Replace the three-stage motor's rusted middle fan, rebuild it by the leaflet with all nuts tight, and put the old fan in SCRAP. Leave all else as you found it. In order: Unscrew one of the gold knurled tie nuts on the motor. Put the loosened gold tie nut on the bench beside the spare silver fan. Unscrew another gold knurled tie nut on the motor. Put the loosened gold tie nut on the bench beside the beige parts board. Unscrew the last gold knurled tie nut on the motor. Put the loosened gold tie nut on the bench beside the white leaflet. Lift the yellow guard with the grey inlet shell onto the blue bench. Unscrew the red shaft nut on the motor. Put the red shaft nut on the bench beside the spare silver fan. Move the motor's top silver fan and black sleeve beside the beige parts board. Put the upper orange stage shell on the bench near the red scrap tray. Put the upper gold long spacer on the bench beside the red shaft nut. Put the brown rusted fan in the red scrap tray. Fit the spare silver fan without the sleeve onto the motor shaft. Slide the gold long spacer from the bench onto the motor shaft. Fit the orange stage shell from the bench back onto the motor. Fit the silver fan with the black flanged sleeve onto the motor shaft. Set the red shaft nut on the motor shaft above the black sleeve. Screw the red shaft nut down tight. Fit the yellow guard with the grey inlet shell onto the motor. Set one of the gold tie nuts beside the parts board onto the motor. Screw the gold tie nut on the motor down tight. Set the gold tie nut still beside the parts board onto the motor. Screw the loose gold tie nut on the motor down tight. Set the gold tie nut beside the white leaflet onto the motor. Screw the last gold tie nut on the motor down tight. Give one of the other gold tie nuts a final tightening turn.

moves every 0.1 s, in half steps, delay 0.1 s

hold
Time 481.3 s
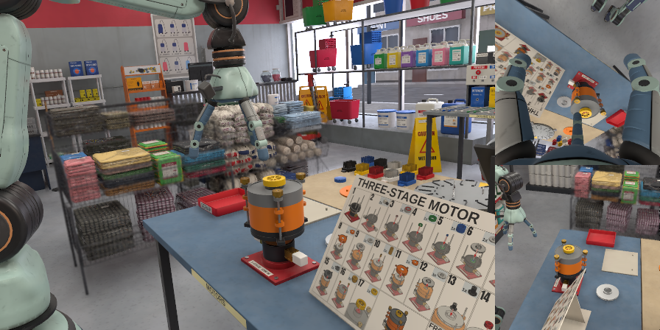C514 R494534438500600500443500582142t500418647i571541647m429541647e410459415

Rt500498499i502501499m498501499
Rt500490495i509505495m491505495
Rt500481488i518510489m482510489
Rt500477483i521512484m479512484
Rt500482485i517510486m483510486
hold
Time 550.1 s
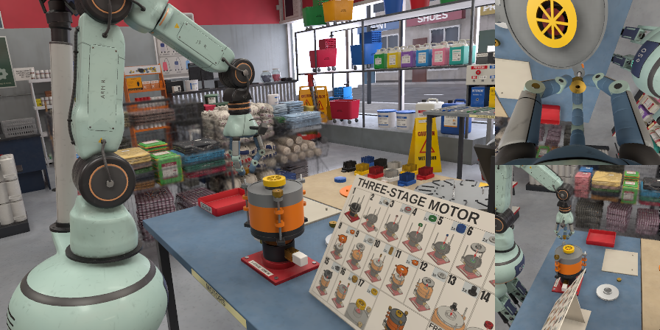C514 R494563513500600500401500487020t500482646i516509646m485509646e429458473

R534496580501564502500t500512495i485492492m514491492
R536512590500574500500t500513494i483491491m516490491
R536526590500580500500t500515493i481489489m518489489
R534542584500584500500t500516492i481489488m519489488
R531556577500584500500
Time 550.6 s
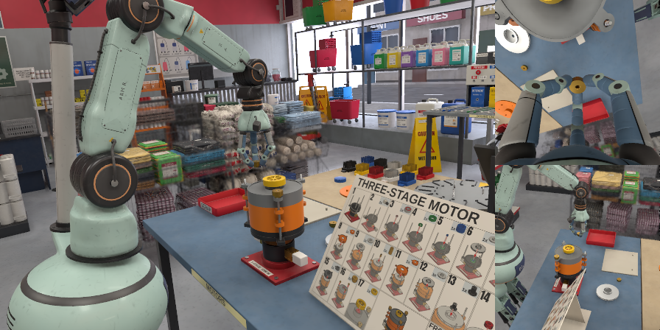C514 R504567538499600499417500556019t500482646i516509646m485509646e446464487

R528570567502584499500
R524582555502582499500
R518590544502582499500
R514594535502584499500
R511598527500584500500
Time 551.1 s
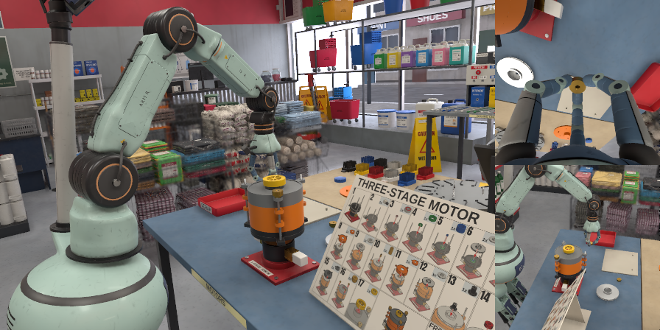C514 R510589552500600500482500598019t500482646i516509646m485509646e460476502

R510600520500582500500
R508602514500584497500
R504598509500582497500
R501588504502574499500
R501572502502560499500
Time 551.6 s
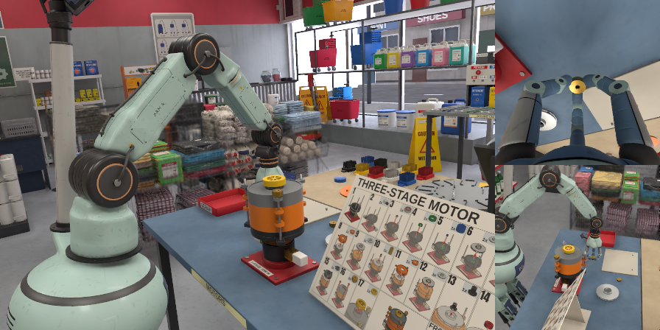C514 R511616556500600500554500584019t500482646i516509646m485509646e470490513

R500552500500538500500
R500536500500518500500
R500526500t500514493i484491491m516491491
R500516500t500509496i490494495m510494495
R500508500500500500500t500503499i496498499m503498499
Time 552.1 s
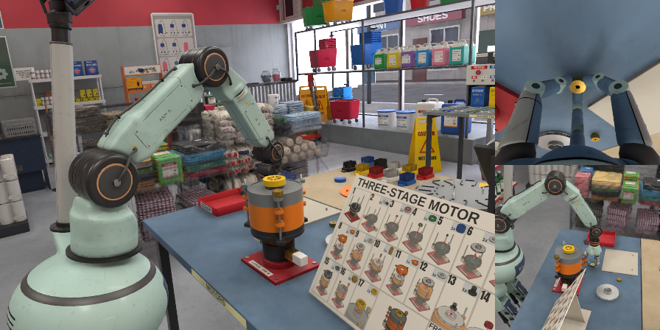C514 R511626556500600500569500573019t500482646i516509646m485509646e473495516

Rt500499500i501500500m499500500
Rt500497500i502501500m498501500
Rt500495500i504502500m496502500
Rt500493500i506504500m494504500
Ri505503500m495503500
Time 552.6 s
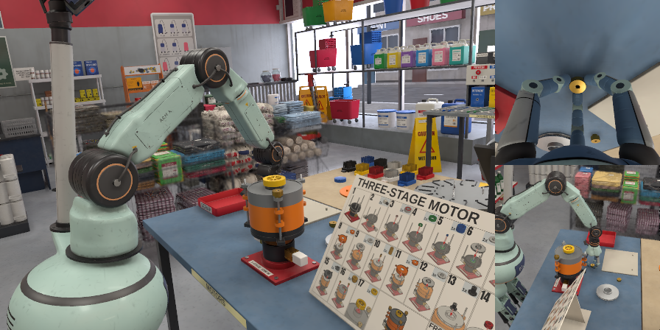C514 R511626556500600500569500573030t500477647i520511646m481511647e474496516

Rt500497500i502502500
hold
hold
R500486500
R500468500500502500500t500499500i501500500m499500500
R499442498500510500500
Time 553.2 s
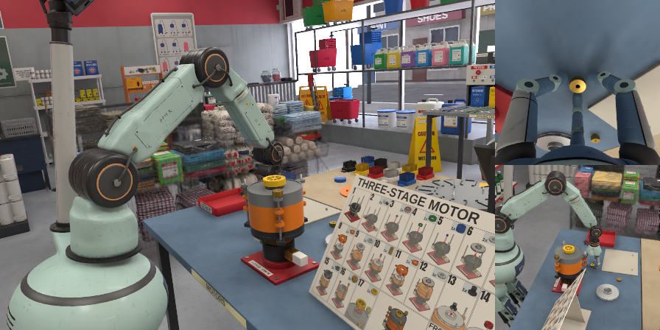C514 R511625556500600500569500573036t500474647i522513646m478513647e473495516

R499420498500520500500
R499406496500544500500
R501398494500570500500
R500394490498588501500
R500394487498598501500
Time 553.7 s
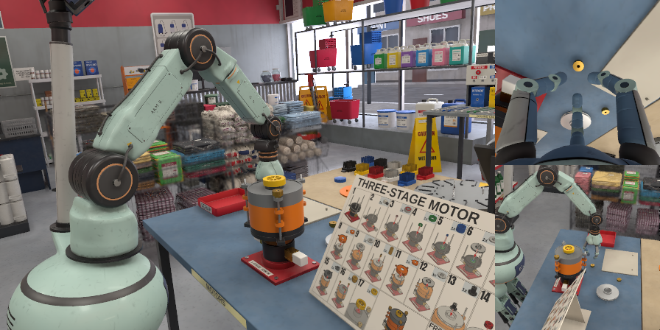C514 R511600555500600500592499538038t500473647i523513646m477513647e464480506

R501396482500600500500
R501396474500598500500
R500400464498600501500
R502408453498600501500
R501426436498598501500
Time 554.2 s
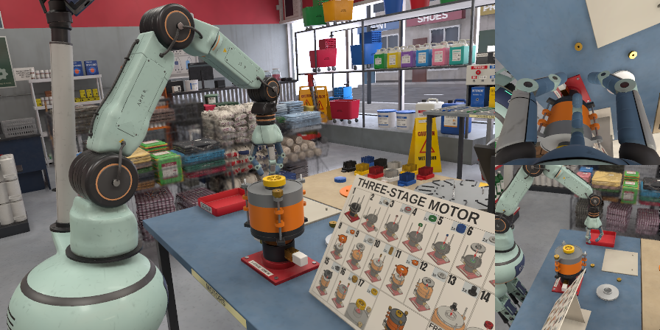C514 R512572548500600500586500448038t500473647i523513646m477513647e453469494

R501442416500598500500
R501468403500600500500
R502490398498598501500
R503500395498598501500
R503500395498598501500
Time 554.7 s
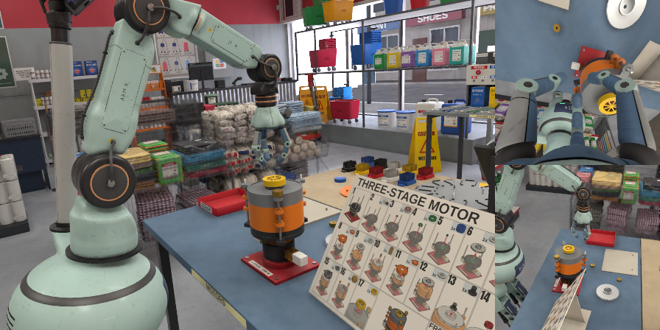C514 R512562523500600501509501400038t500473647i523513646m477513647e444462481

R501500393498598501500
R503500395497596500500
R503502395497596500500
R503502399498588501500
R504500409498568501500
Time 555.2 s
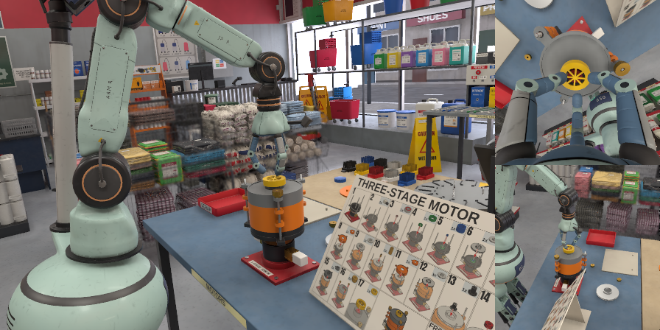C514 R513562497500600501433501426038t500473647i523513646m477513647e438460475

R502500428497542500500
R502500450497520500500
R503500470
R500502487
hold
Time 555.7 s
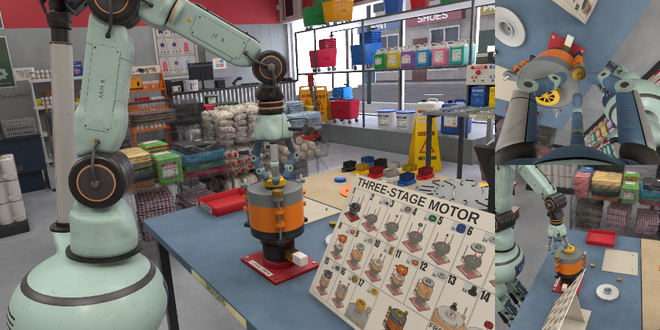C514 R514562480500600501411500455038t500473647i523513646m477513647e436459473

R500500500
hold
hold
R503510500
R503522500
R502530499
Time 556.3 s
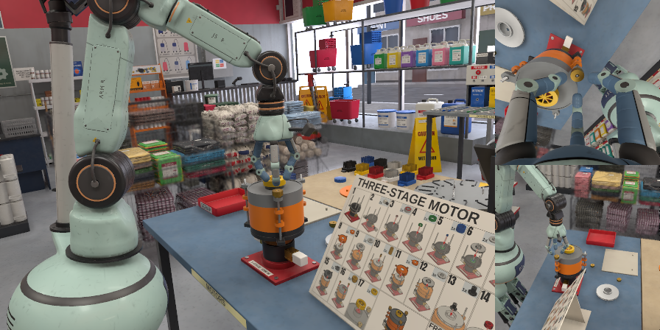C514 R514563479500600500411500455038t500473647i523513646m477513647e438459473

R502534499t500505500i496498500m505498500
R500530500
R500520500t500505500
Rt500505500i496498500m505497500
R500502500t500505500i496498500m504497500
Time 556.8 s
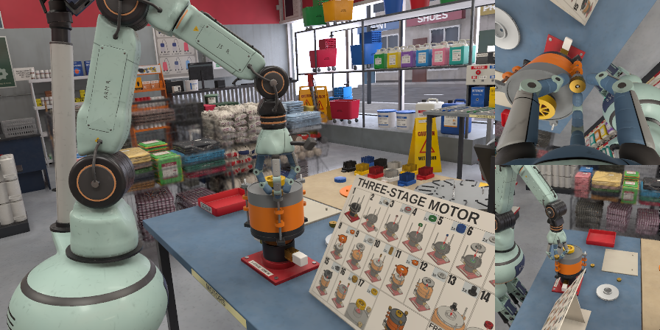C514 R514570479500600500411500455029t500478647i520512646m481511647e441460473

Rt500505500i496498500m504497500
Rt500501500i496498500m500500499
Rt500505498i495497498m506496497
R500500500500498500500t500514493i485491491m517490490
R500500500500484500500t500518491i480488487m523487487
R500500500500466500500m522488487
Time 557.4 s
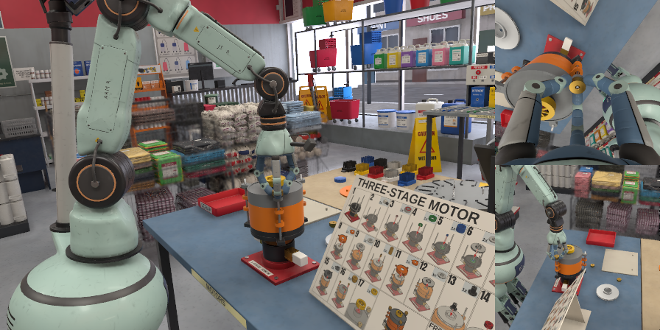C514 R514570479500600500411500454021t500482647i516510646m484509646e441460473

R500500500500450500500
R500500500500444500500
R500500500500464500500m520488488
R500500500500486500500
hold
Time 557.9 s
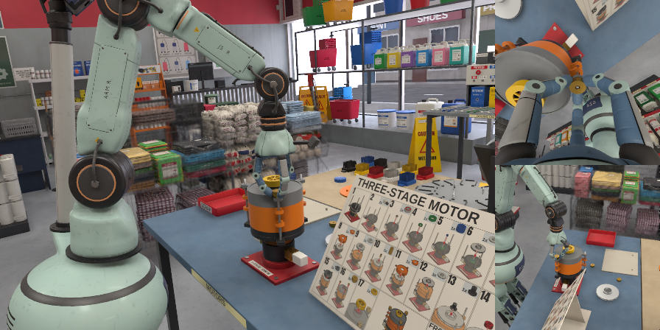C514 R514570479500600500435500424020t500483646i515509646m485509646e441460473

hold
R500500500500470500500t500515492i482489489
R500500500500438500500t500514493i484490491m518489490
R500500500500414500500t500513494i485491492m517490491
R500498500500398500500m516490491
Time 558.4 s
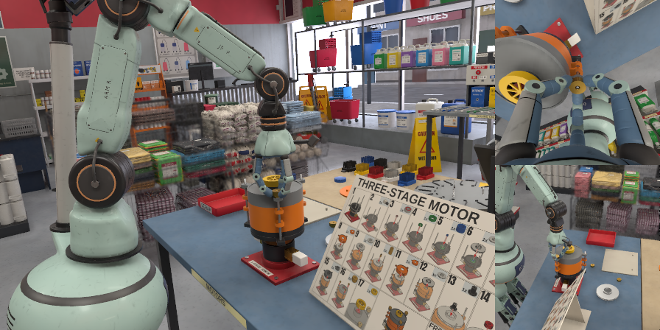C514 R514570479500600500455500411020t500483646i515509646m484509646e441460473

R500500500502392499500m517490491
R502500499502390499500t500514493i483490490m519489489
R502498499500390500500t500516492i482489489m520488488
R502500499500388500500i481488488m521488487
R500500500500390500500m521488488
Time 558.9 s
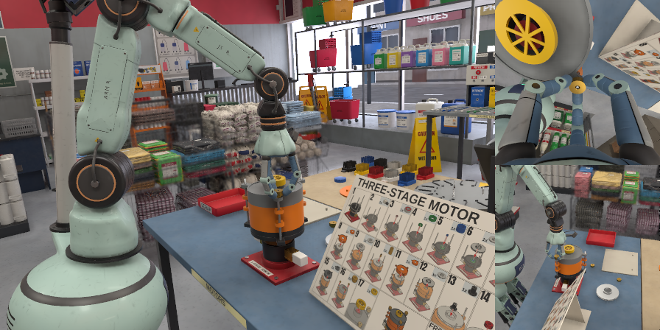C514 R514570479500600500551500414020t500482646i515509646m484509646e441460473

R500500500500388500500i482489489
R502500499500390500500m520488488
R502498499500392500500
R500500500502390499500
R500500500502388499500
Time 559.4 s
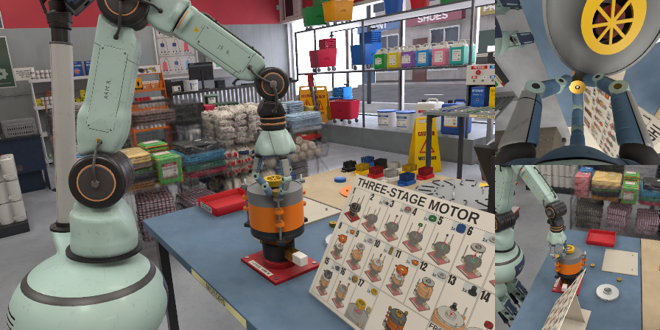C514 R514570479500600500599500511019t500482646i516509646m485509646e441460473

R500498500500390500500
R501500502500390500500
R500500500500388500500
R500498500500388500500
R500500500500388500500
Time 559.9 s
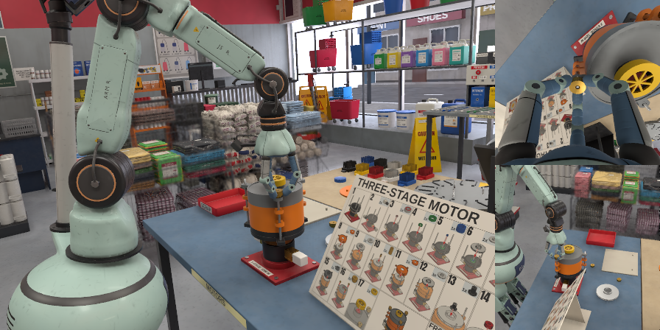C514 R514570479500600500541500591019t500482646i516509646m485509646e441460473

R500500500500390500500
R500500500500390500500
R500500500500388500500
R500498500500390500500
R500500500500392500500t500512494i486492492m515491492
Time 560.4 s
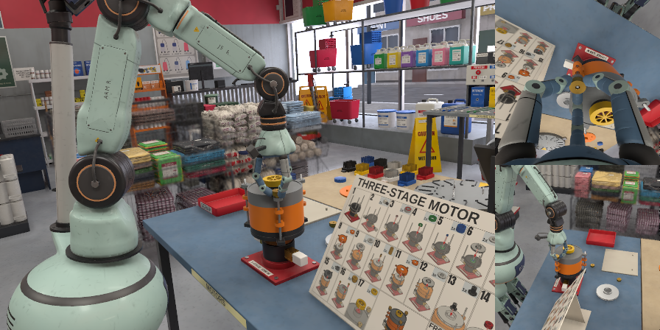C514 R514570479500600500450500587019t500482646i516509646m485509646e441460473

R500500500500406500500t500504498i495497498m505497498
R500500500500430500500t500499500i501500500m499500500
R500500500500488500500t500497500i503501500m497501500
R500500500500546500500t500495500i504502500m496502500
R500500500500586500500
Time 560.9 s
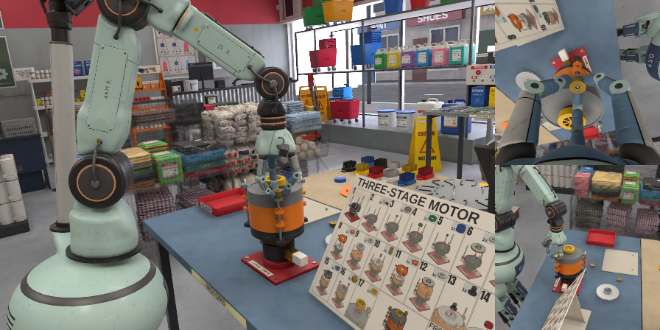C514 R514570479500600500407500538024t500480647i517510646m483510647e441460473

R500500500500608500500
R500500500500618500500m498501500
R500500500500618500500t500499500
R500500500500620500500i501501500
R500498500500618500500
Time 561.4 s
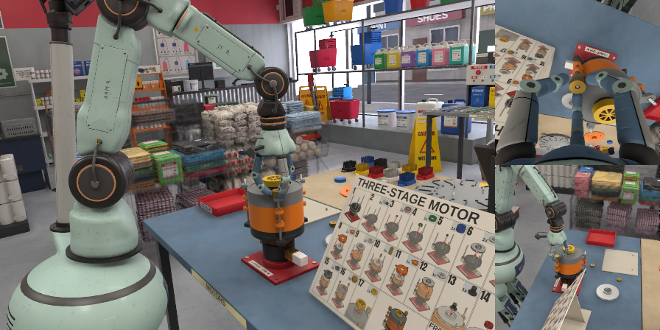C514 R514570479500600500480500598031t500476646i520512646m479512647e441460473

R500498500500618500500
R500500500500618500500
R500500500500620500500
R500500500501620502500
R500500500501618502500
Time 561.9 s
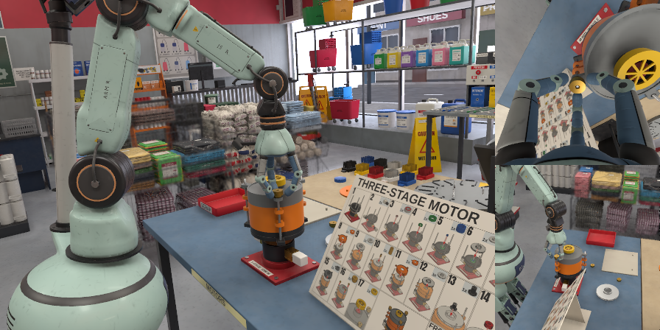C514 R514570479500600500586500551033t500476646i521512646m479512647e441460473

R502500499500616500500
R500500500498618501500
R500500500498618501500
R500500500500618500500
R500500500500618500500
